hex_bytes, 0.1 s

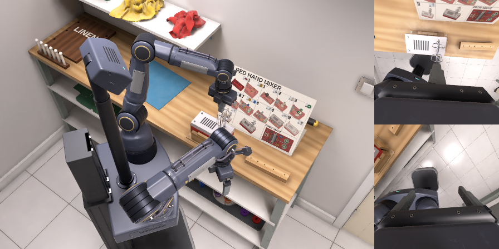R 90 1138 652, 0 100 0, 29 0 -96, 110. L 120 1189 1018, 0 100 0, 81 0 -59, 0. Base. Camera 1484, -2 79 62, 100 2 0

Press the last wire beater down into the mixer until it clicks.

800800800800800800000794783719800800800A78800800800
